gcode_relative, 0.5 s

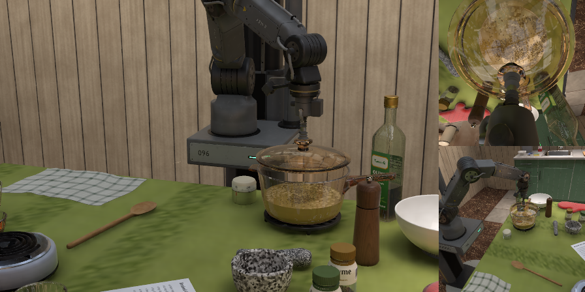R 473 311 201, 0 0 -100, -100 2 0, 0. Camera 1843 626 575, -90 -34 -27, -35 94 -2

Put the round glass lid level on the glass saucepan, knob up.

G91 G1 X-2.2 Y1.3 Z-6.6
